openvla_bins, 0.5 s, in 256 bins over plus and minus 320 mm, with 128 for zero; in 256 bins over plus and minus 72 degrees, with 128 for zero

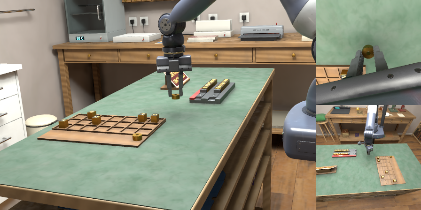R 58 -41 1309, 6 97 25, 100 -5 -6, 24. Base. Camera 1243, -6 -96 -26

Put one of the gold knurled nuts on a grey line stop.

158 115 171 126 103 121 0 128 128 128
